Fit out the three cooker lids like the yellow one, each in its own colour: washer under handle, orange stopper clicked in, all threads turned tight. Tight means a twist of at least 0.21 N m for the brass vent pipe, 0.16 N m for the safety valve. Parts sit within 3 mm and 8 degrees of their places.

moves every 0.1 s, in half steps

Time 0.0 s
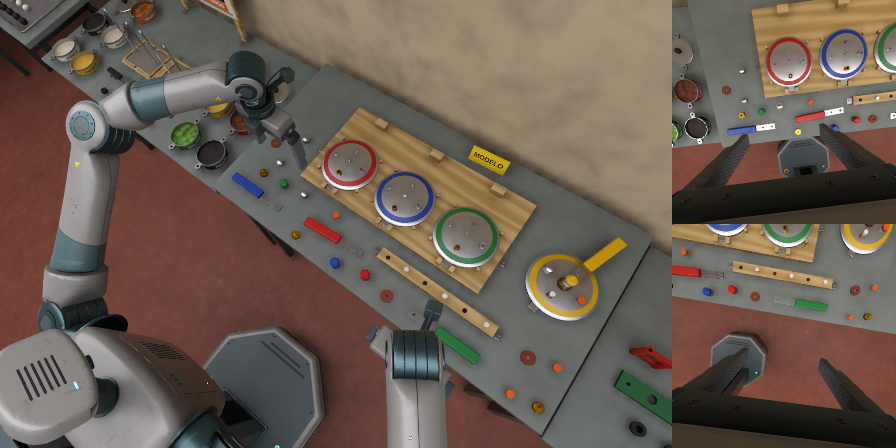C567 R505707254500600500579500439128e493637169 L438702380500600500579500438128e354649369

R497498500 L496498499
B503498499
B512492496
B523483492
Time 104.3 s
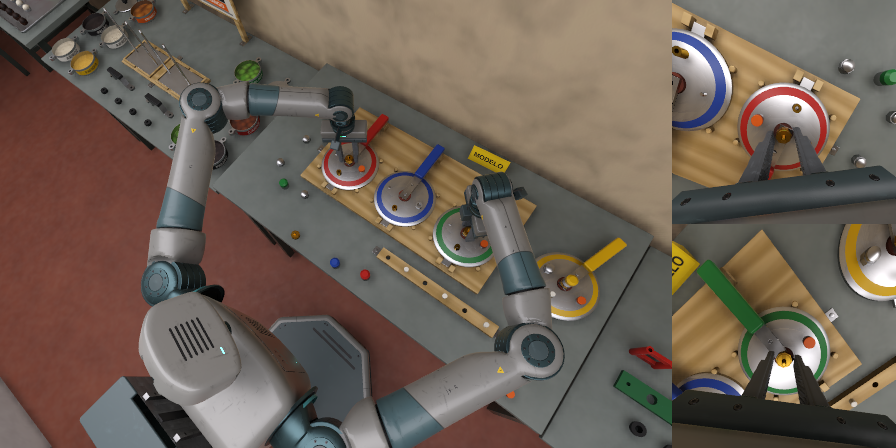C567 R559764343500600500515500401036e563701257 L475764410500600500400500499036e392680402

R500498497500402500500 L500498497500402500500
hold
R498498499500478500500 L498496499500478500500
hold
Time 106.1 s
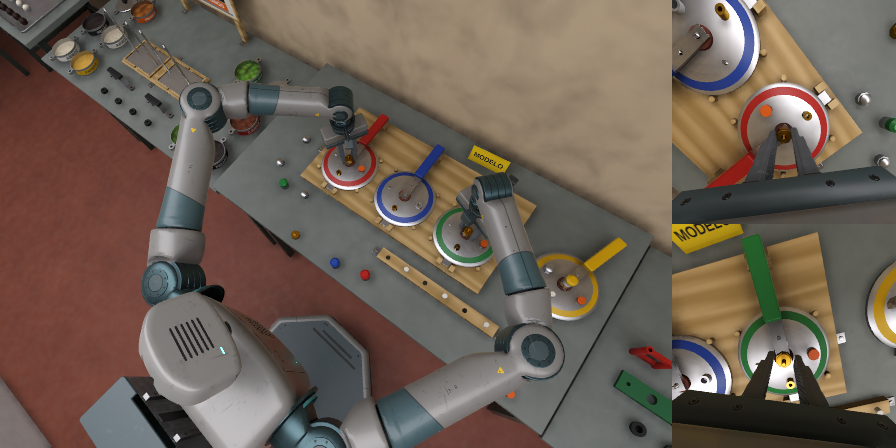C567 R559764343500600500547500412036e563701257 L475764410500600500406500466026e392679402

hold
R500498497
hold
R500498497500524500500 L500498497500524500500
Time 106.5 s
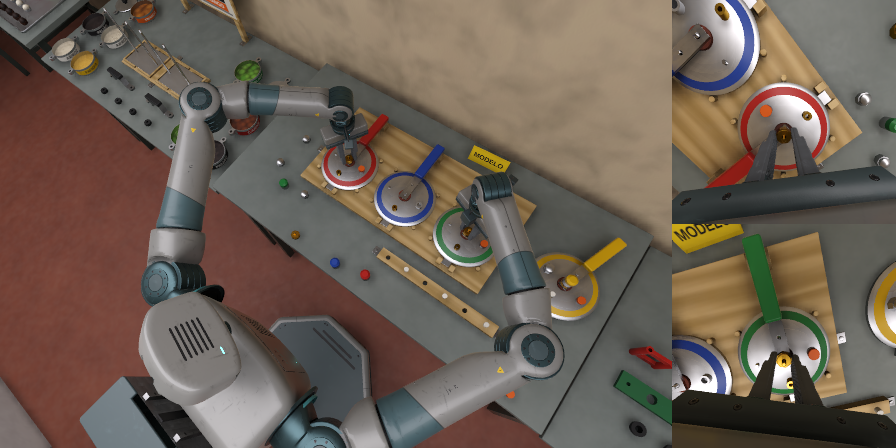C567 R559764343500600500547500412026e563701257 L475764410500600500406500466026e392679402

R500498497500568500500 L500498497500568500500
R500498497500612500500e498496506 L500498497500610500500e504510501
R500498497500636500500 L500498497500636500500
R500498497500646500500 L500498497500646500500
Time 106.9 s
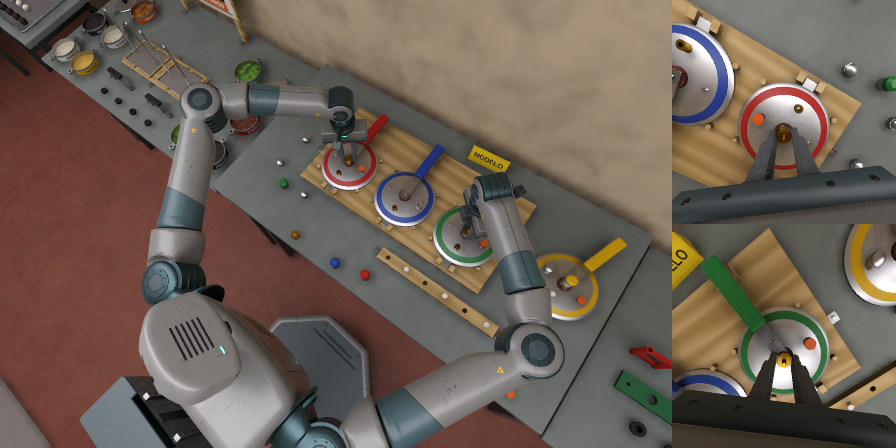C567 R559764343500600500501500400026e563700257 L475764410499600500401499513026e392680402

R500498497500648500500 L498498499500650500500
R500498497500650500500 L498498499500650500500
R500498497500650500500 L498498499500650500500e503516502
R500498497500650500500 L498498499500650500500
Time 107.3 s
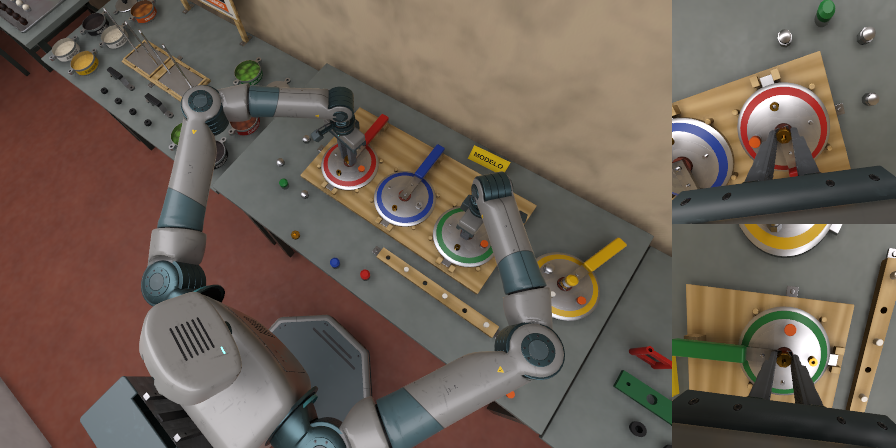C567 R559764343500600500427500432026e563700257 L475764410500600500443499582026e392683402

R500498497500650500500 L500498497500650500500
R498498496500650500500 L500498497500650500500e502512501
R498498496500650500500 L500498497500650500500
R498496496500650500500 L500498497500650500500
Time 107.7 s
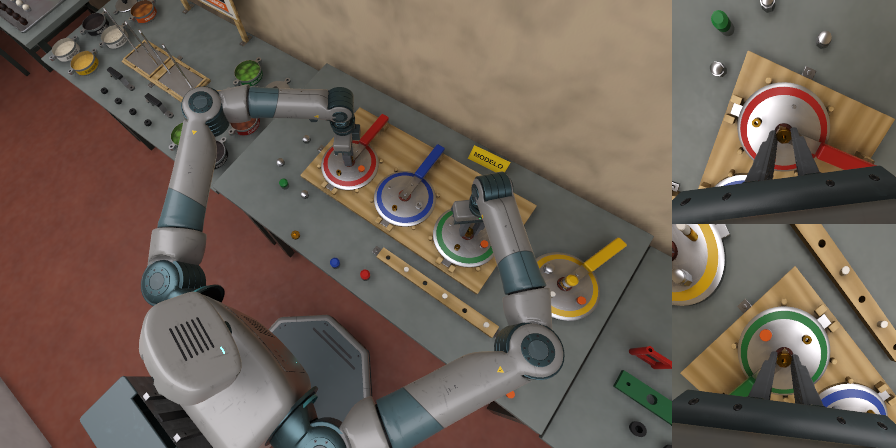C567 R560764343500600500400500497026e563701257 L475764410500600501512499599026e391685403

R500496497500650500500 L498498499500650500500
R498496499500650500500 L498498499500650500500e502512501
R498496499500650500500 L498496499500650500500
R498496499500650500500 L498496499500650500500
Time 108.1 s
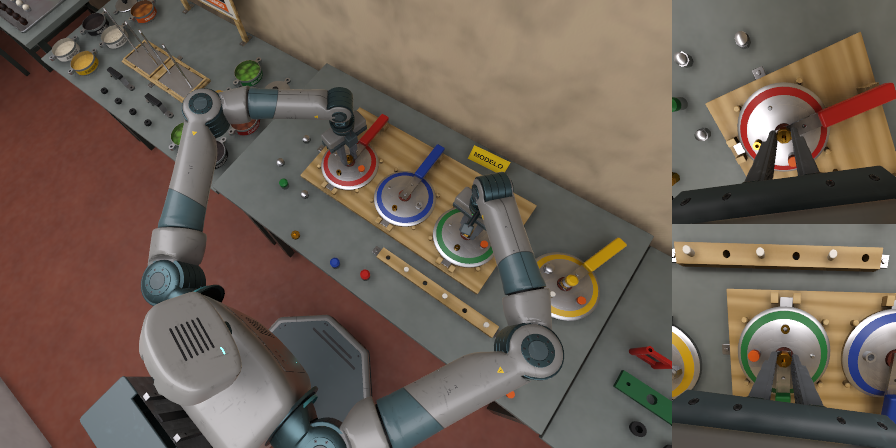C567 R560764343500600500438500579026e563701257 L475764410500600500587499549026e390686403

R498496499500650500500 L500496497500650500500
R498496499500650500500 L500496497500650500500e507510500
R497496498500650500500 L500496497500650500500
R498496496500626500500 L500496497500624500500
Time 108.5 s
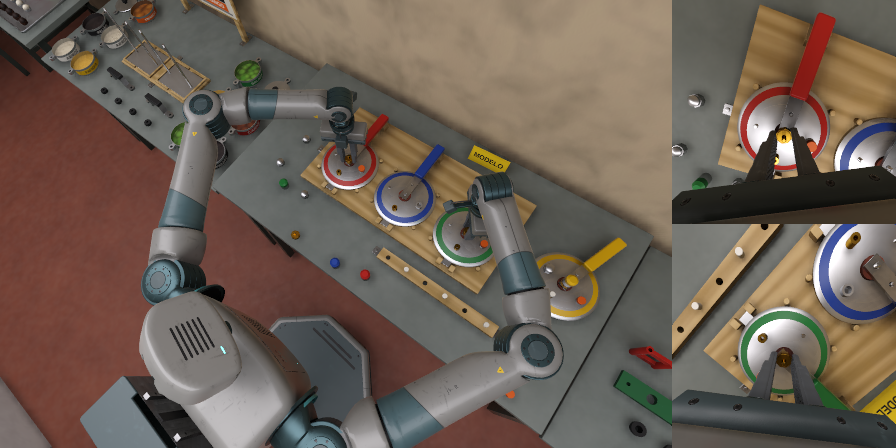C567 R560765343500600500517500599026e563702257 L475764410501600500595499469026e390688403

R498496496500582500500 L500496497500580500500
hold
L498496499500516500500
hold
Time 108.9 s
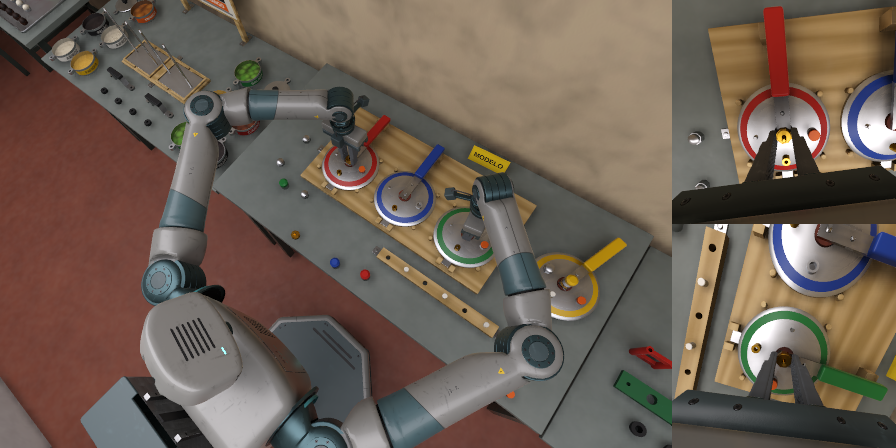C567 R560765342500600500549500587026e563702257 L476764410501600500580499440026e390689403

hold
hold
R494496501500496500500 L497496500500498500500
R494496501500492500500 L497496500500494500500
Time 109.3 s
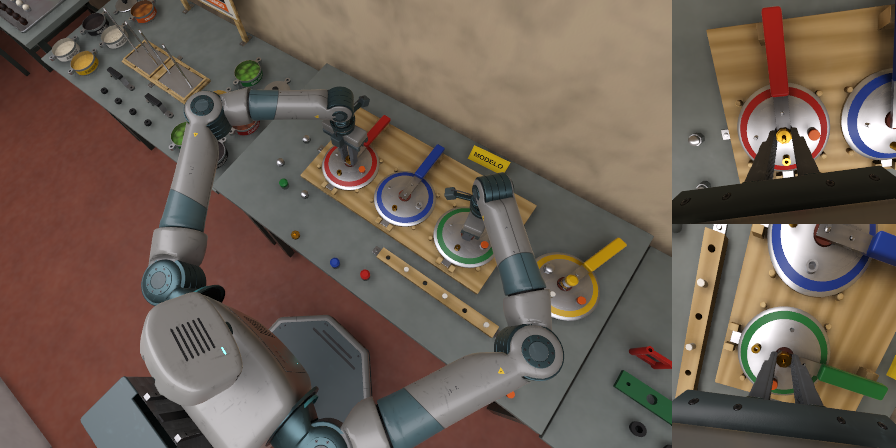C567 R560765342500600500549500587026e563702257 L476764410501600499579499439026e390689403

hold
R498496499500494500510 L496496499500494500510
hold
hold
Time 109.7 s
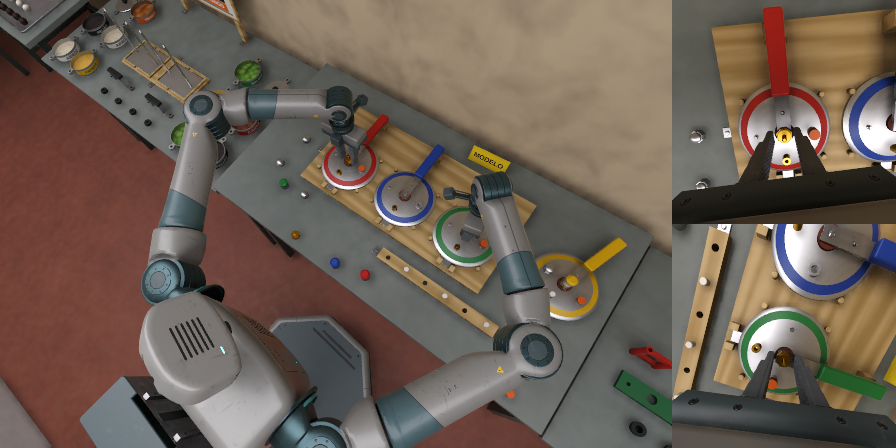C567 R559764343500600500546500589036e563702258 L475764410501600499581499441036e390689403

hold
R498496499 L501494498
R498470499 L500470497
R499442494 L501442496
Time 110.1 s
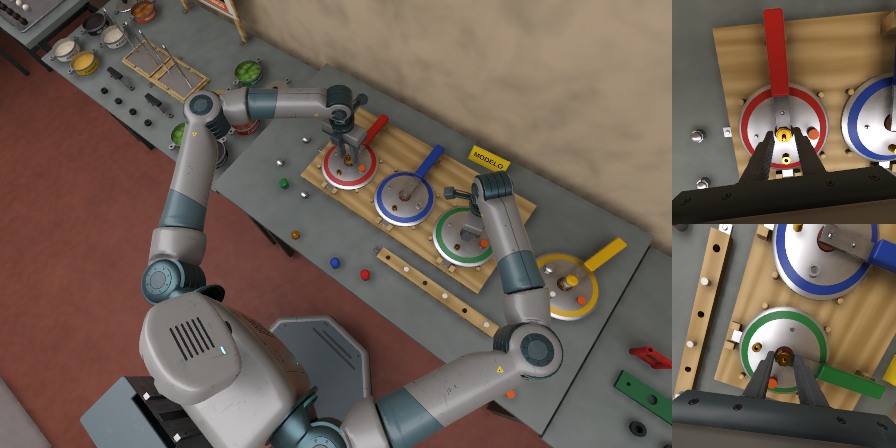C567 R559764343500600500546500589036e562701258 L476763410500600499581499441036e390688403

R502424480 L504424481
R505426459 L512426459500500500493e520462492
R509448425500502500500 L528446427e534466490
R516472396e532486407 L542470397500502500500e550476489
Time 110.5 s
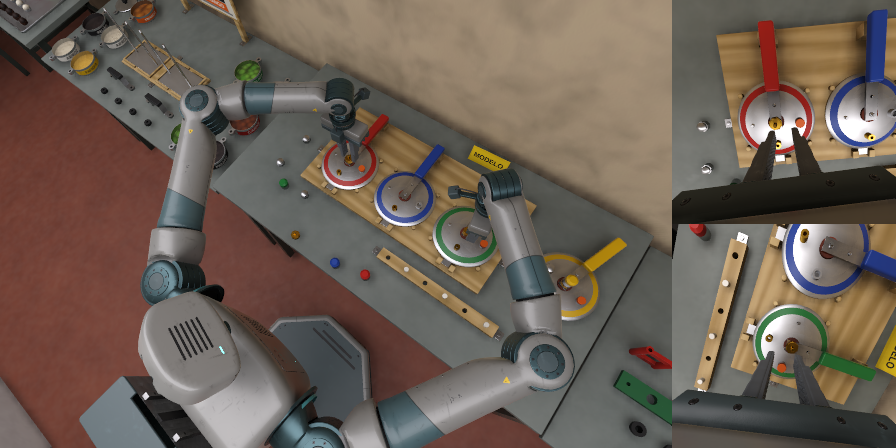C567 R560752336501600500546500589036e564696253 L478752404501600499581499441029e391682402

R520490366 L554488366e565480485
R524496347500502503500 L560496348
R523498334 L562498338500502500500
R524498330499502502500 L563498333
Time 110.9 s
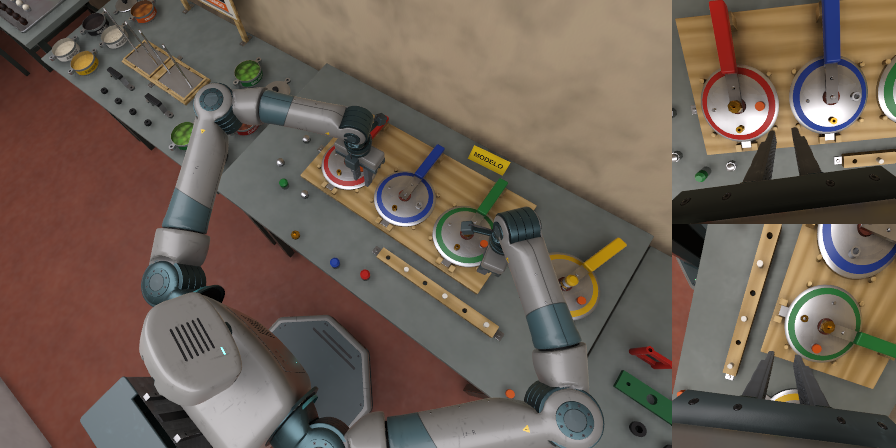C567 R564751312500600501547499588036e570696231 L488751380500600500580500441029e402679400

R521500330 L564496332500504500500
R523500332497502500500 L564498332e616488455
R523498332499502502500 L563498333e619486448
R523498332499502502500 L563498333e620486439
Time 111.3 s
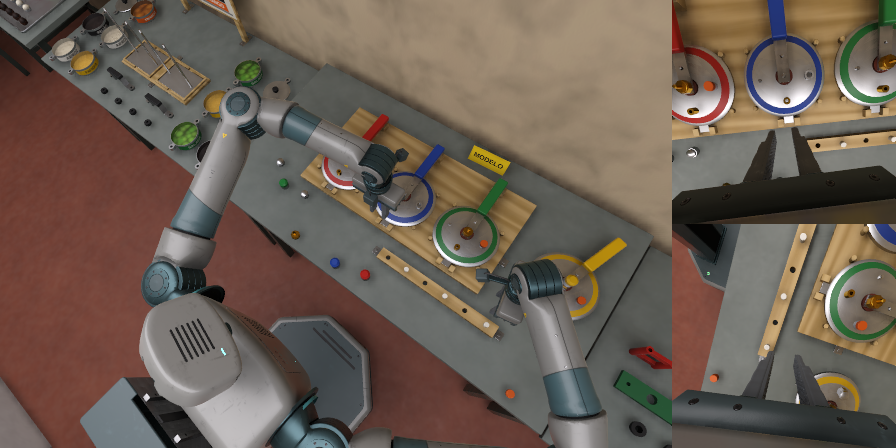C567 R568751285500600501548500588036e571697204 L499751354500600500580500439029e420677393

R523498332 L563498333498502499500e621490432
R523498332497502500500 L561498337e619492423
R521496333 L556498353498502499500e609496423
R519496336498504499500 L547500373e593498429
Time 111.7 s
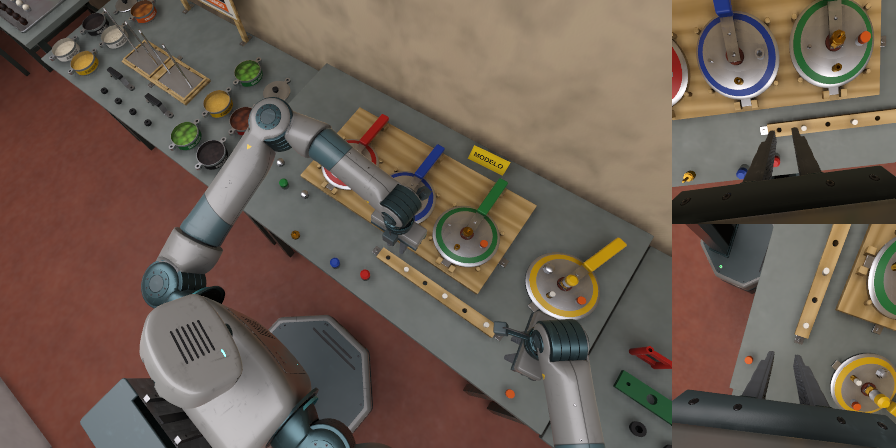C567 R573751258500600500549500587036e565698178 L509751328500600500579500439029e440674381

R519496351 L534510404
R515500370 L523524433
R510510404 L518544468498502499500
R505524435 L515560496
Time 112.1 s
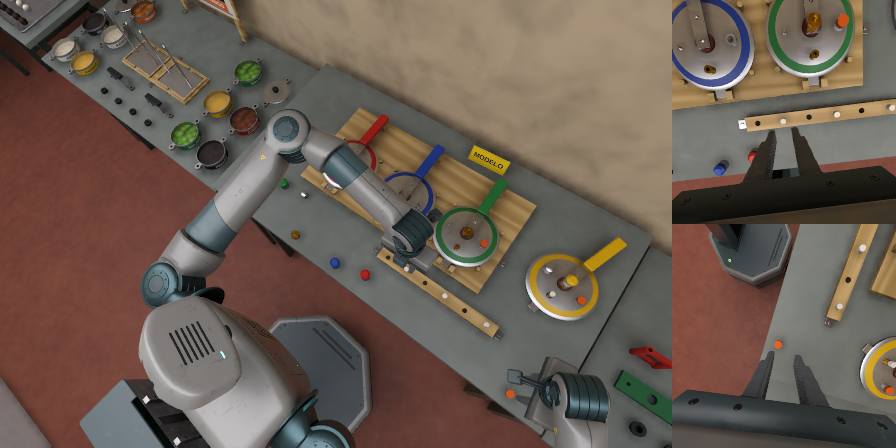C567 R575752238500600501550499587036e556698158 L513755317500600500579500438029e449676374

R493550468 L510556510
R484568491 L505540511
R480564503 L501518506
R484544506 L499506502
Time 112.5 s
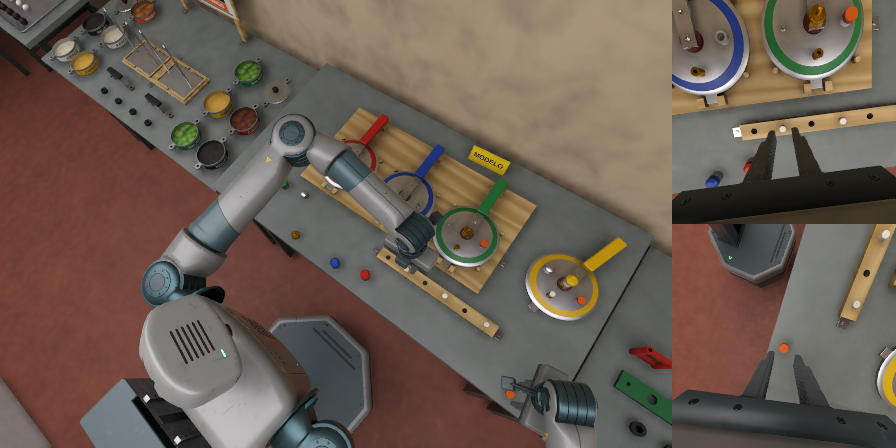C567 R574762236500600500550500587036e553700154 L515762319500600499578499438029e450681374

R489522502
R493508503
hold
hold
hold
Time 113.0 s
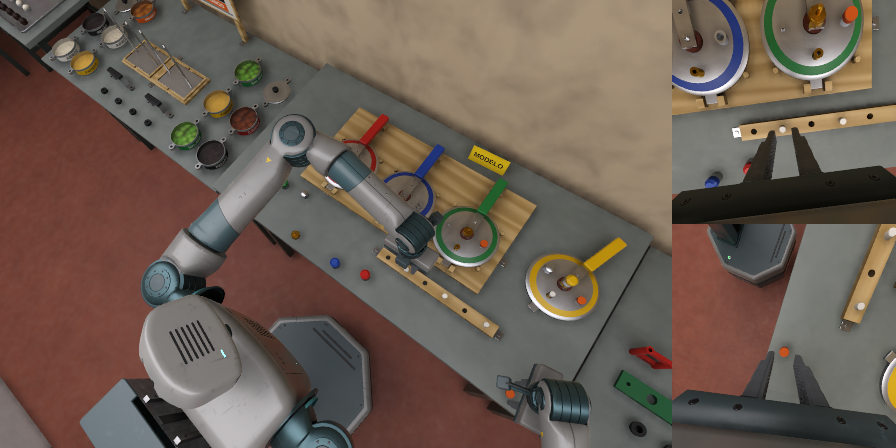C567 R573764236500600500550500587036e553700154 L515762319500600499578499438029e450681374

hold
hold
L496498502
R496496502
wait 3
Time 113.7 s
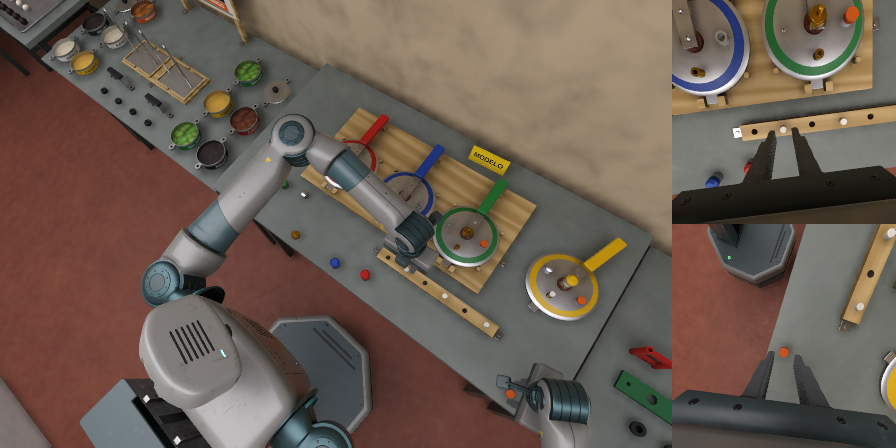C567 R573764237500600500550500587036e553700154 L515762319500600499578499438029e450681374

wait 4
R497522500 L496522499
R496544499 L494544501
R496556499 L494556501
R497548500 L497550500
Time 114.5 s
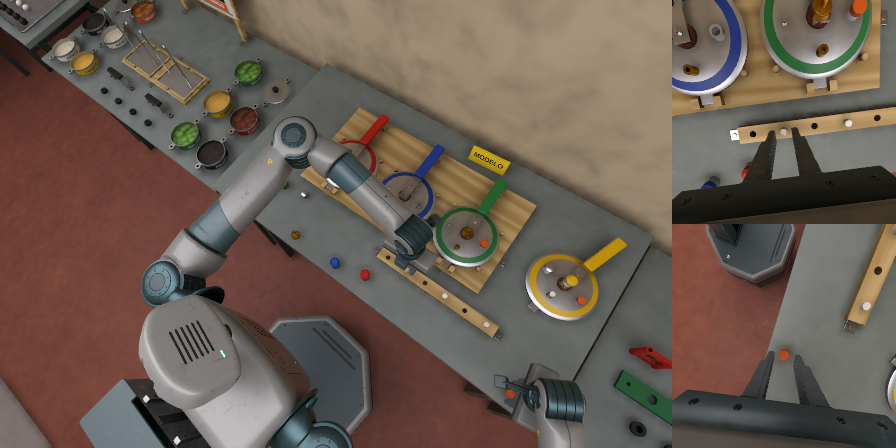C567 R573769237500600500550500587036e553701154 L514767319500600500578499438029e451685375

R497532500 L496534499
R497518500 L496520499
L496508499
R497502500500502500500
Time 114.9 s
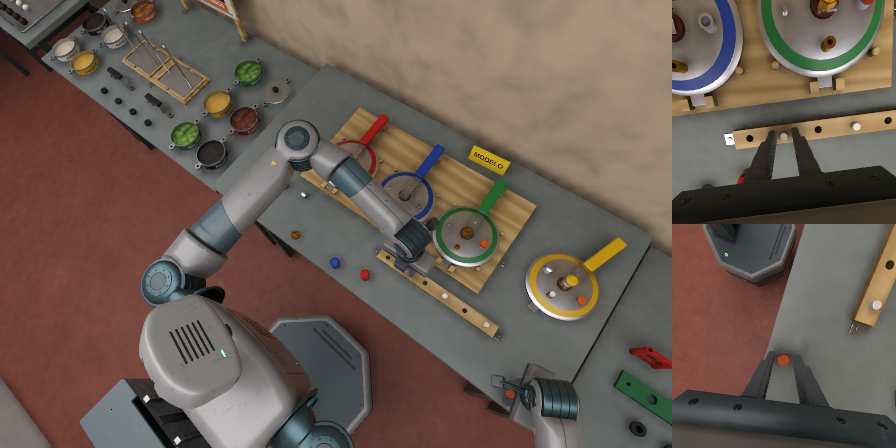C567 R573774237500600500550500587036e553702154 L514772319500600500578499438029e451688375

R497498500
hold
hold
R498496499500500500464 L497498500500500500471
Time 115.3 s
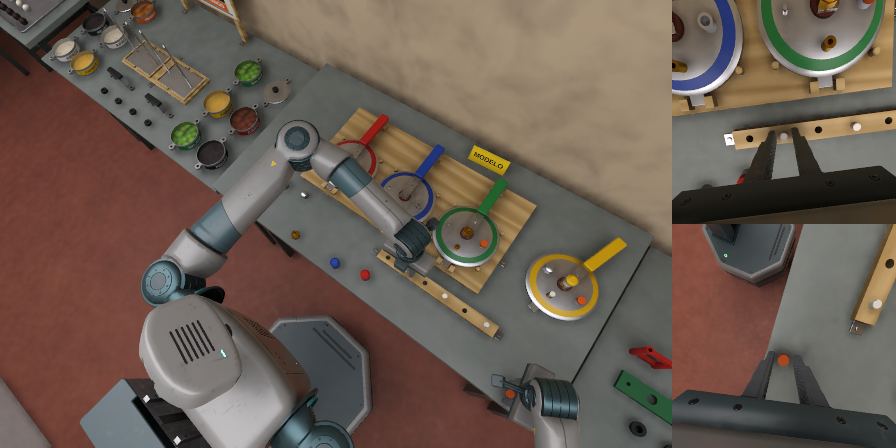C567 R573774237500600500551500586036e553702154 L514772319500600499578499438029e451688375

hold
hold
R497498500
hold
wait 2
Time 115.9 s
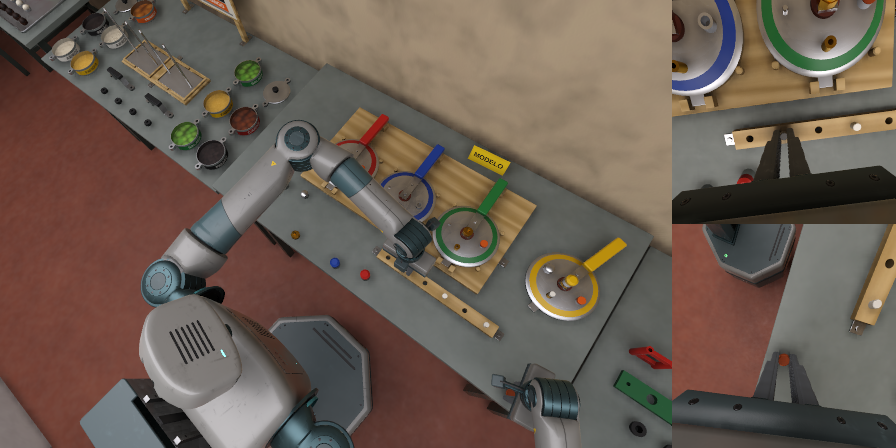C567 R573774237500600500551500586019e553702154 L514772319500600500578499438012e451688375

R497466500 L498468499
R496434502 L496434502e495458496
R491400516 L489400515e483438503
R483390534500498500500 L477386532e464432516
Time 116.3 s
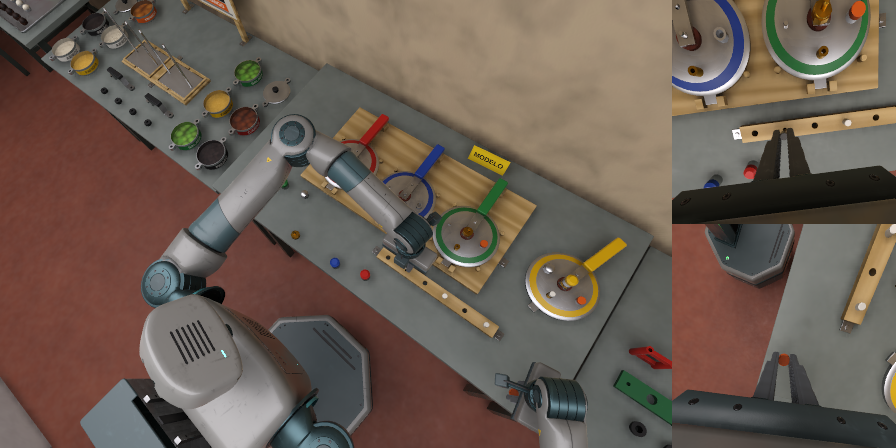C567 R573767237500600500551500586019e553701154 L514765320500600500578499438012e450682375

R473400569e540480568 L461390561e441438534
R463422599 L447404587
R454452629 L432434611
R447474646500498500500 L422464629
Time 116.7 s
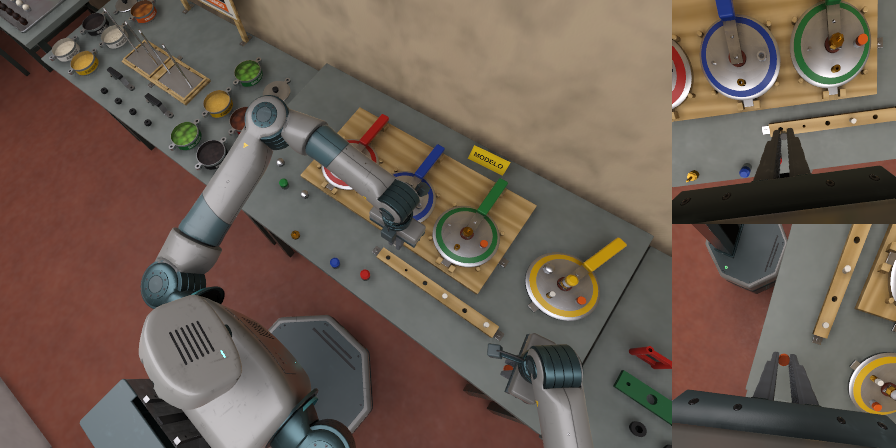C567 R567753254500600500550500587019e561698167 L506748334501600499578499438012e438673382

R442490656 L416488637
R440496659e550494664 L414496640e379510566
R439498660500498500500e538492670 L413498642e376512559
R439498660 L411498641e378512550
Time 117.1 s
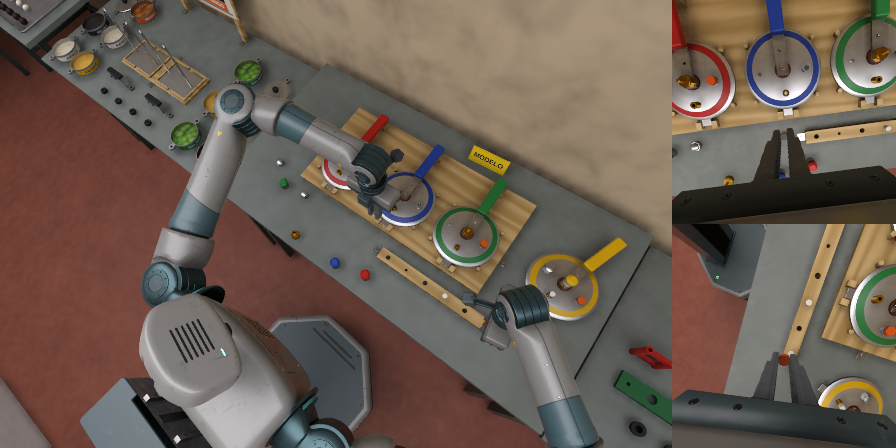C567 R558752279500600499549501587019e570697193 L493747357501600499578499438012e418675394

R439498660501496498500 L411498641e381514542
R441498662 L413500642
R441496662503496500500 L413498642
R442498660 L415498639
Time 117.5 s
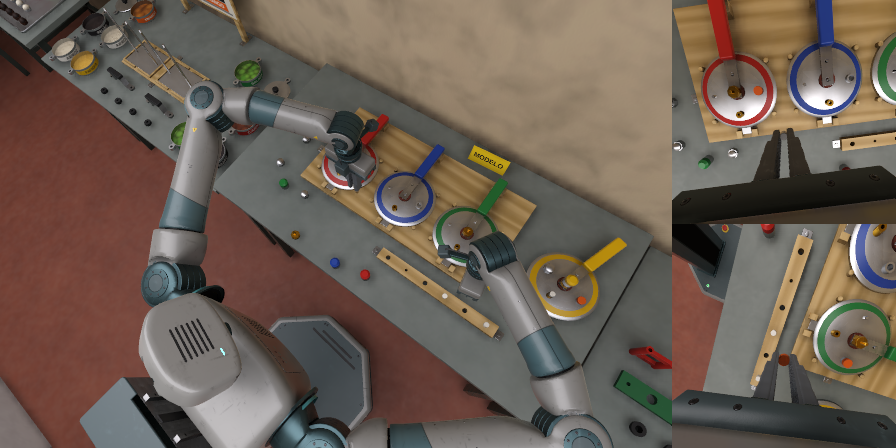C567 R549752305500600499547501588019e571696221 L479747380501600499578499438012e398677400

R442498660 L422498626
R442498660 L432500609
R442498660501498498500 L449508581e451514507
R442498660 L465518556e468512504
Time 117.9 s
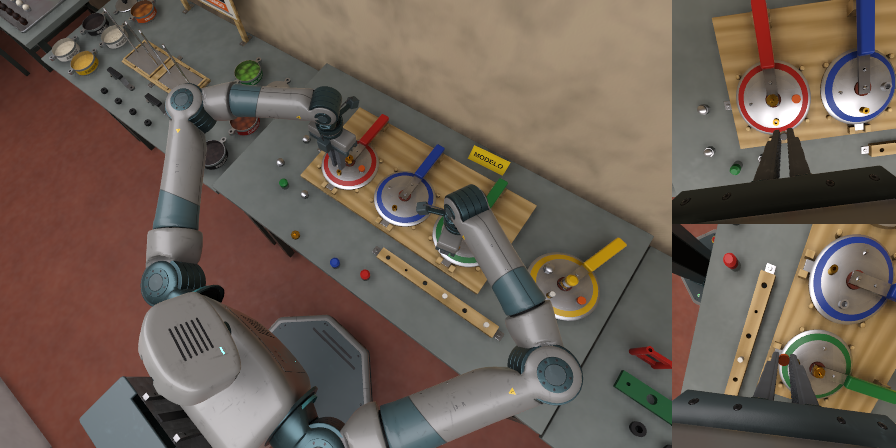C567 R540752332500600499547501588019e566695248 L469748397501600499578499438012e384680403

R442498660503496500500 L481530530
R444498657 L491540513
R449498643 L496540502
R456500623 L498532499
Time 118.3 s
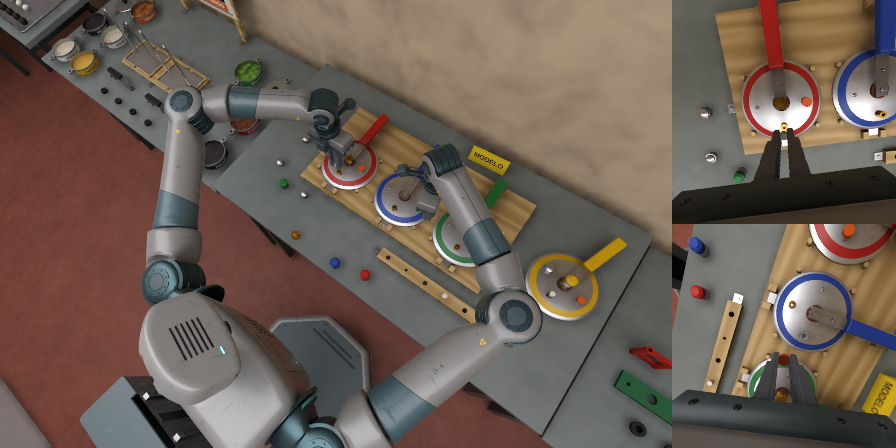C567 R531752356499600499545501589019e554694273 L467754400500600499578499438012e381683403

R468504593 L500520497
R477512562 L501510496
R491522533 L501504496
R496532512501498498500
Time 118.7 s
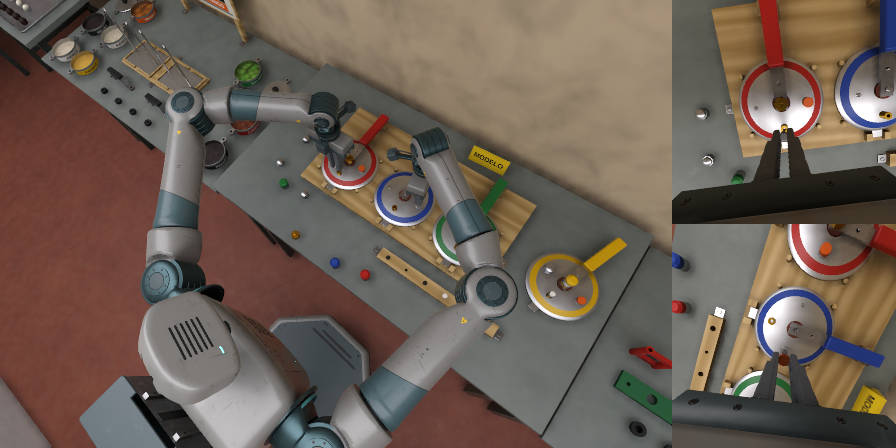C567 R527754367500600500545500589019e546695284 L467757400501600499578499438012e381685403

R500532503
R498526499
R500516497
R500508497
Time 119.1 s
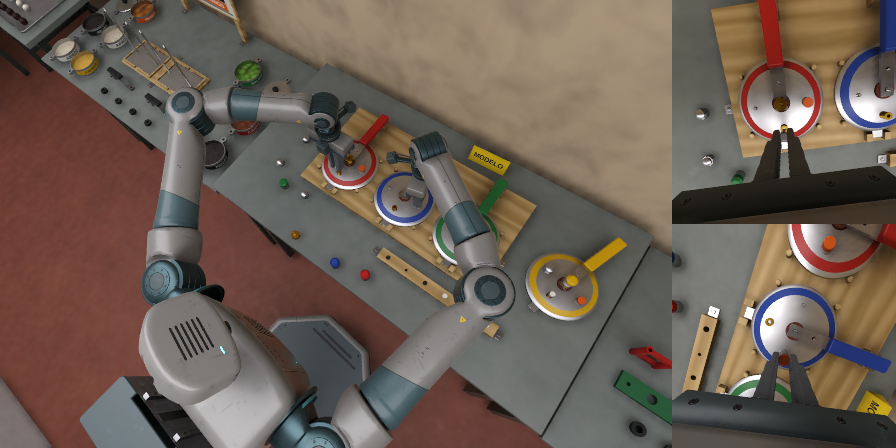C567 R527759368500600500544500590019e545697285 L467757400500600499578499438012e381685403

hold
hold
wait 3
R502498494 L501496496
R503498492 L504496495
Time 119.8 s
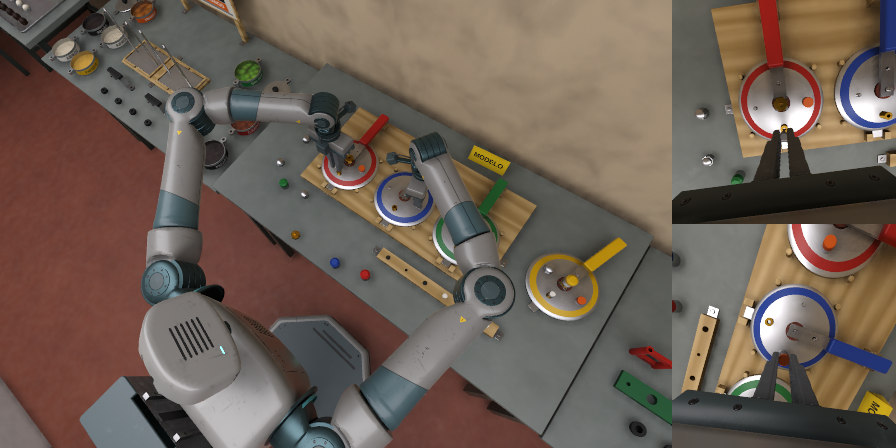C567 R527759368500600500544500590019e545698285 L467757400500600499578499438012e381685403

hold
hold
L501498496
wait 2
L500498497
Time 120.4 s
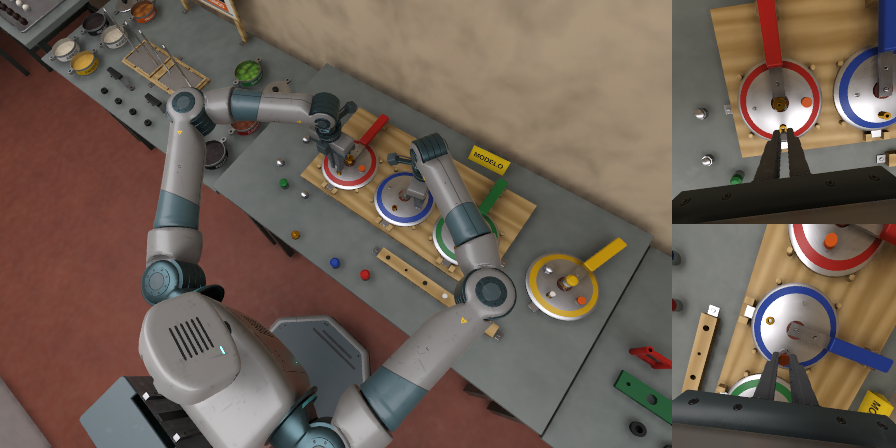C567 R527759367500600500544500590019e546698284 L467757400500600499578499438012e382685403

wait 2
R500506497 L498504499
R500512497 L498510499
R501518498 L498516499
R501518498 L500516497
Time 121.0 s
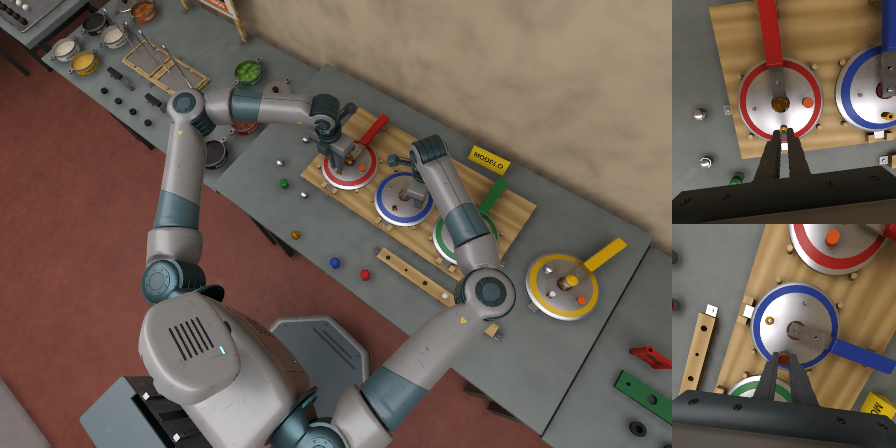C567 R527761367500600500544500590019e546699284 L467758400500600499578499438012e382685404

R500520497 L500518497
R500522497 L500520497
L500522497
R500508497 L500520497
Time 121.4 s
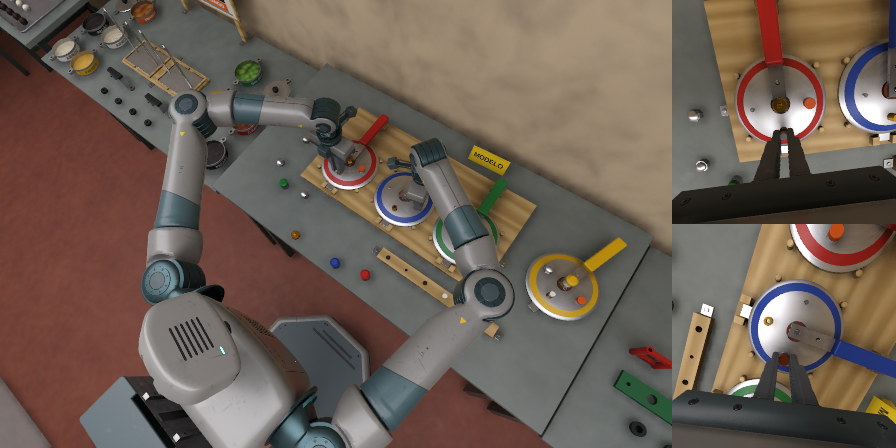C567 R527765367500600500544500590019e546701284 L467762400500600499578499438012e382687404

hold
L500506497
hold
hold
hold
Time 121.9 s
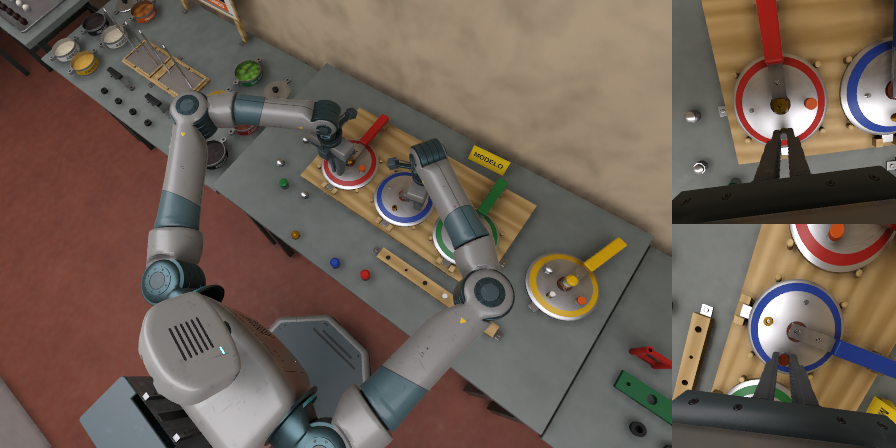C567 R527765367500600500544500590019e546701284 L467764400500600499578499438012e382688404

R500500497500500500510 L500498497500500500511
R500500497500500500508
hold
hold
R500488497 L500482497
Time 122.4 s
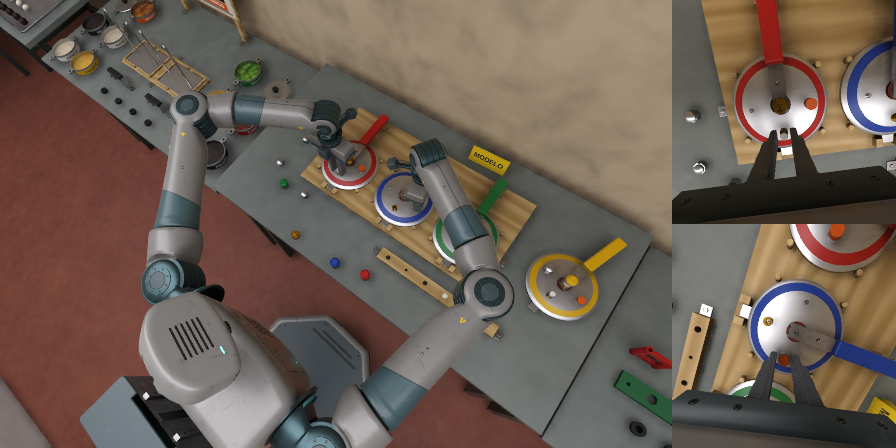C567 R527765367500600499544500590027e546701284 L467764400500600499578499438023e382688404

R500474497 L500454497
R500468497 L500432497
L500426497e506462495
R500486497 L501440496
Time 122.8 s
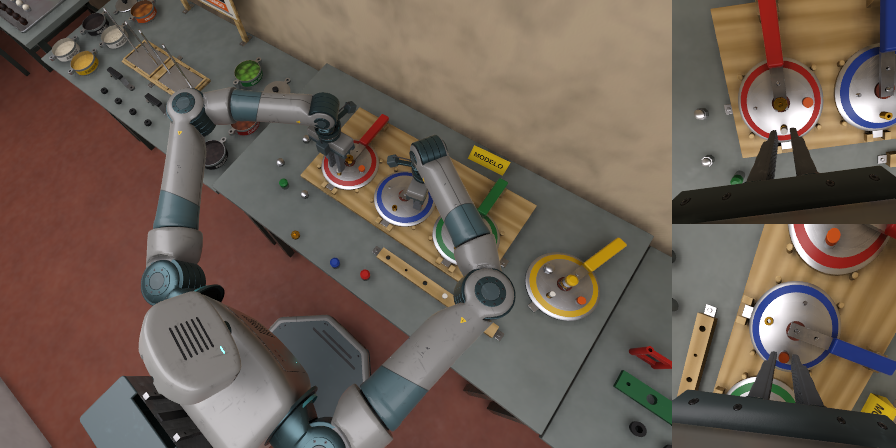C567 R527761367500600500544500590027e546699284 L467756400501600499578499438023e381685403

L502462497
hold
hold
R500498497502500501480 L500496497
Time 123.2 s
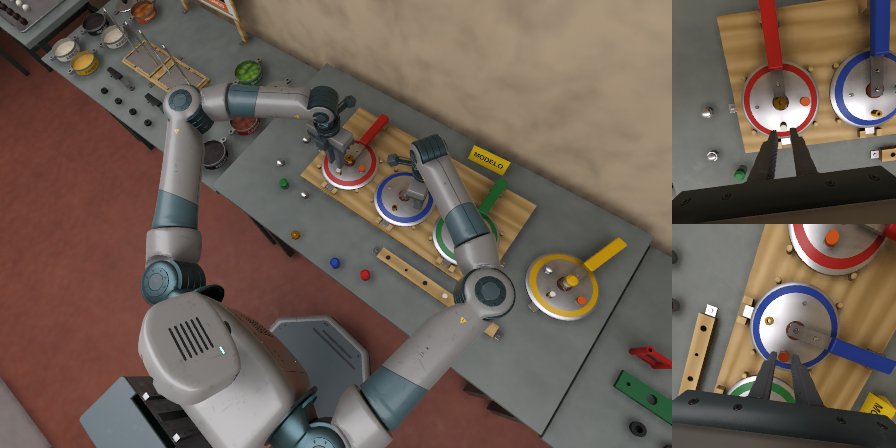C567 R527761367500600499544500590027e546699284 L467751400500600499578499438023e382682403

hold
hold
hold
R500504497
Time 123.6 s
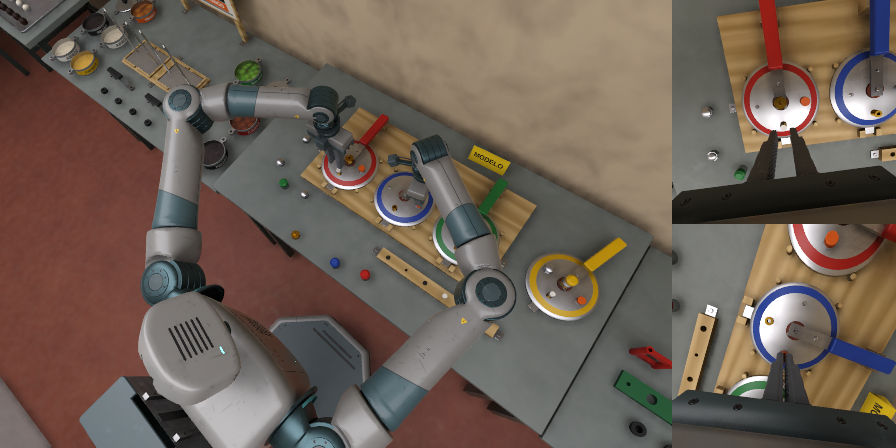C567 R527761367500600500544500590004e546699284 L467751400501600499578499438023e381682403

R500512497
R501520496
R501524496
R501526496
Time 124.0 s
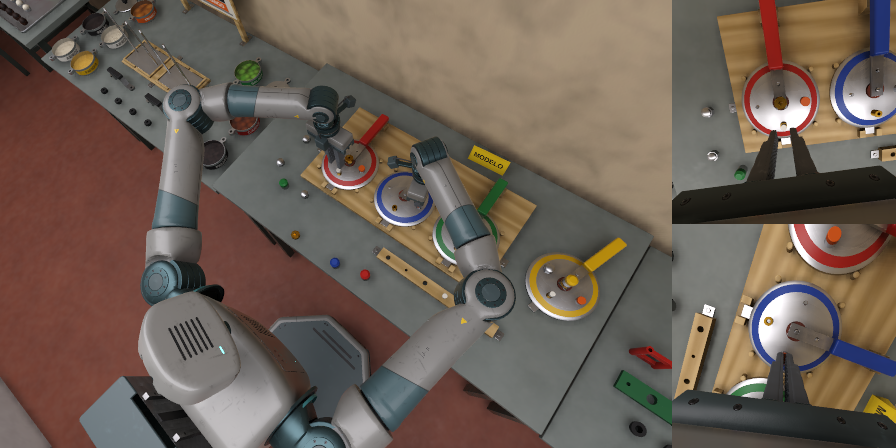C567 R527763367500600500544500590004e546700284 L467751400501600499578499438023e381682403

R500530497
R500538497
R500546497
R500550497
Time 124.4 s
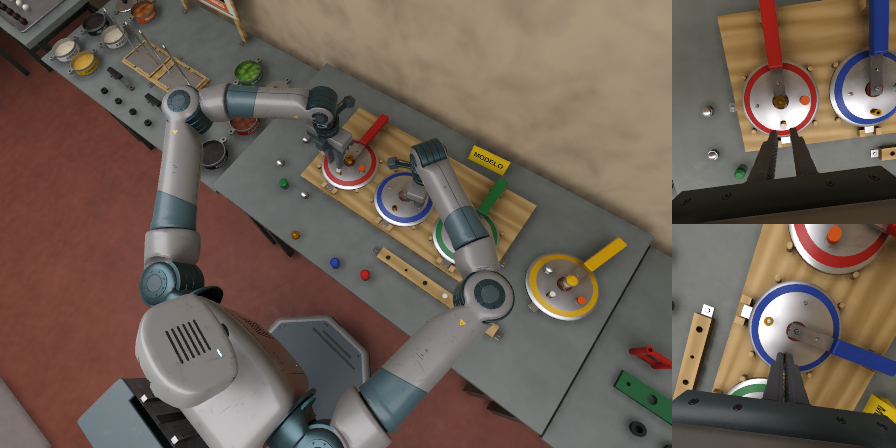C567 R527763367500600501544499590004e546701284 L467751399501600500578499438023e382682403

hold
hold
hold
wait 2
L505500504
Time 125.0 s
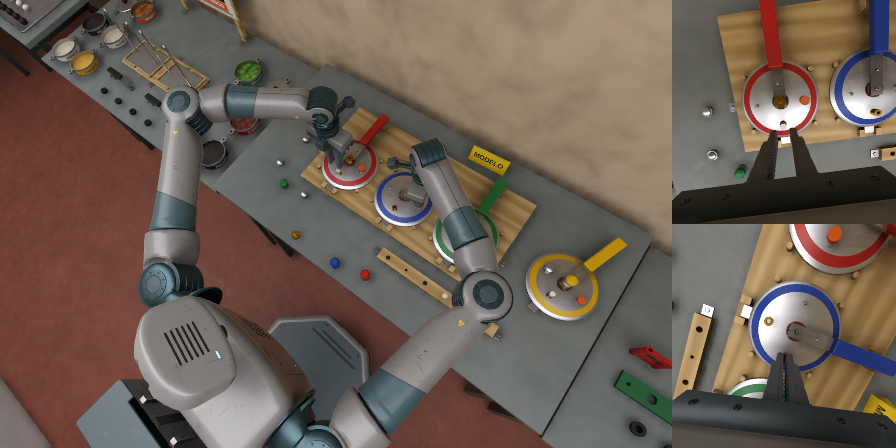C567 R527763367500600501544499590004e546701284 L467751399501600500578499438023e382682403

L505502506
hold
hold
hold
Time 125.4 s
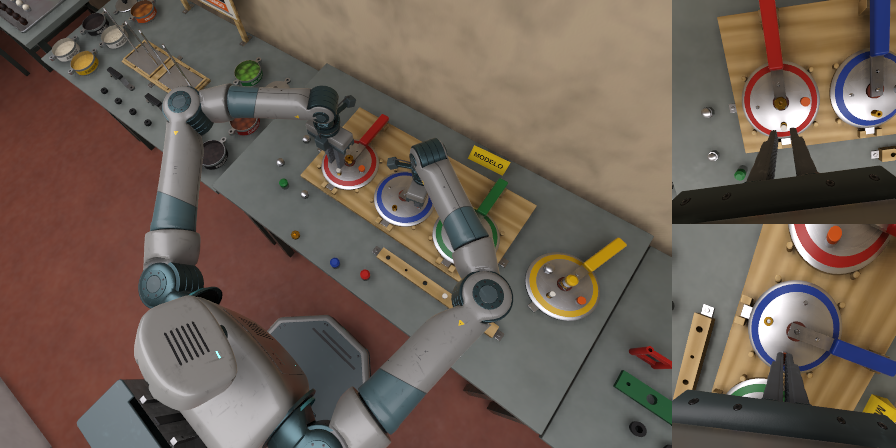C567 R527763367500600501544499590004e546701284 L467751400501600500578499438023e382682403

R500546497
R500522497
R500496497
R500474497
R500454497
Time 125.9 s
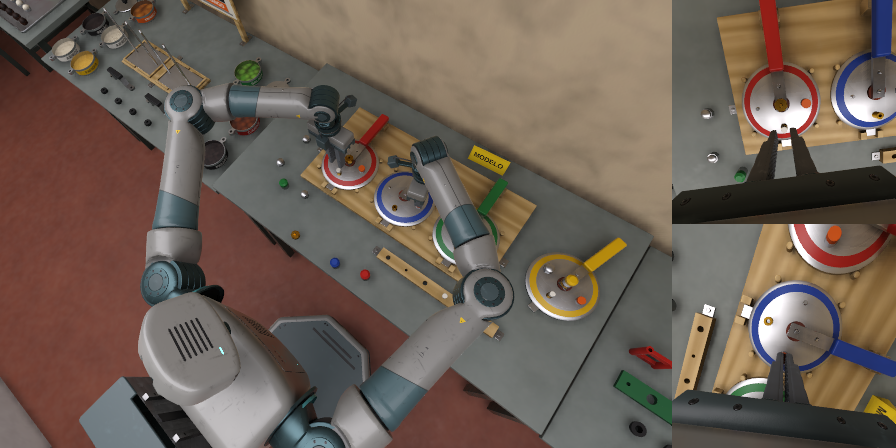C567 R527763368500600499544501590004e546700284 L468752401500600499578499438023e382682403

R498430496
R497422493
R499442494
hold
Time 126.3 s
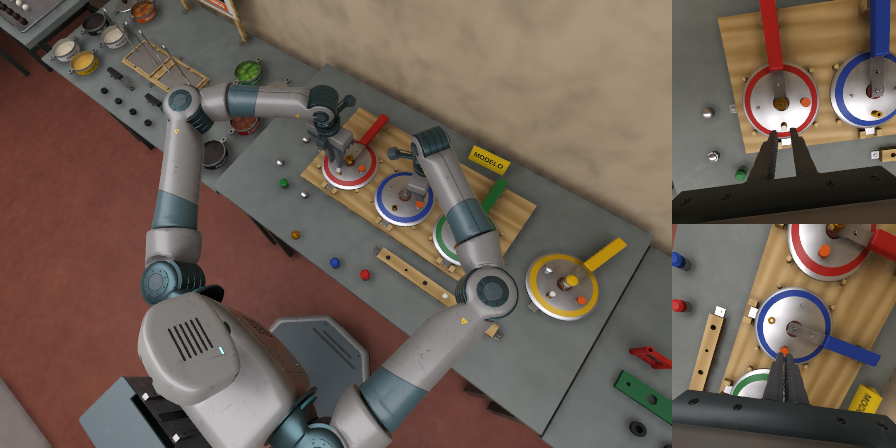C567 R527752367500600500544500590004e546694284 L467751400501600499578499438023e382682403

R501490498
hold
hold
hold
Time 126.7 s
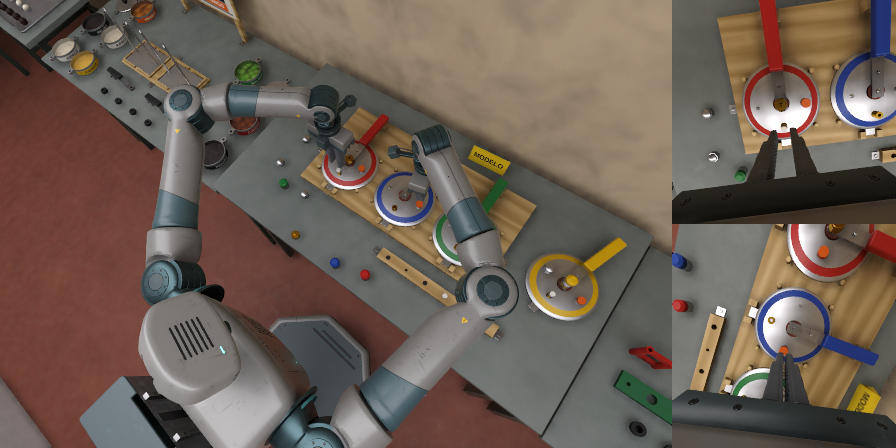C567 R527751367500600500544500590004e546693284 L467751401500600499578499438023e382682403

B501504503
B502517509
B504533518
B505544524
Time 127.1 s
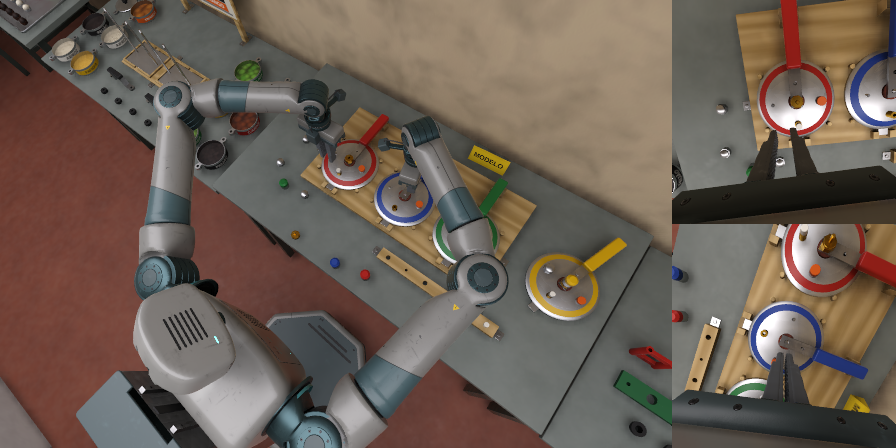C567 R519751377499600501541500591004e541693292 L457751408500600500580500441023e374682407

B506545526
B505538521
B503522512
hold
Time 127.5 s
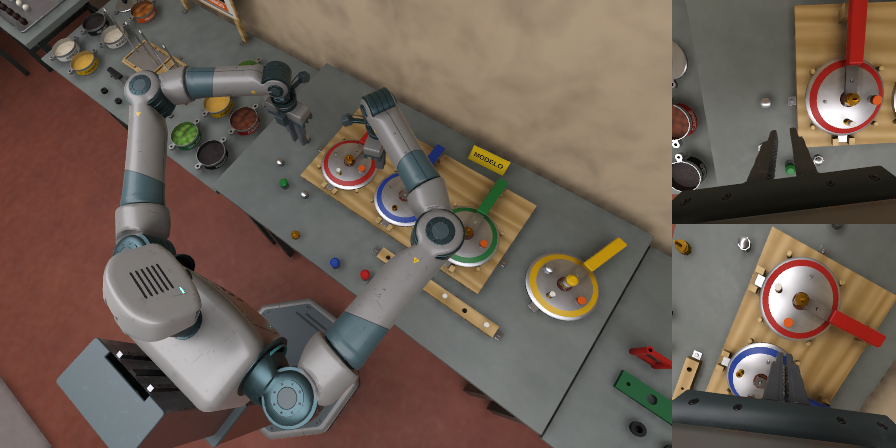C567 R500751395500600499536500593004e527693313 L438752423501600499584498445023e354682417

hold
R505498491
hold
R486500507498500499500
